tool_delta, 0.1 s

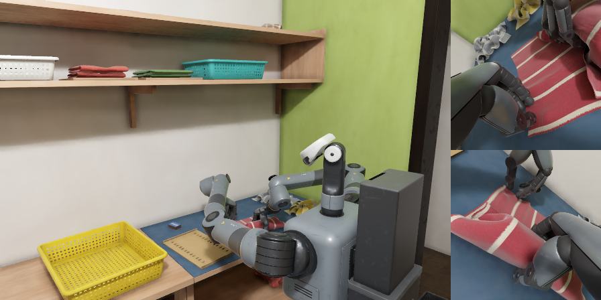R 149 644 1345, -2 100 5, -47 -5 88, 30, tips 17 24 124, 26 69 125, 6 71 125, -17 95 121. L 5 634 1432, -3 100 6, -77 1 -64, 11, tips 17 -34 123, 25 -61 125, 6 -61 125, -14 -62 122. Base. Camera 663, 0 20 98, 100 2 0

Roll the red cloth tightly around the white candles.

R500500500500500500498t500500500i500500500m500498499r500500500 L501503501500500500541t500521500i502481499m500479500r499484500
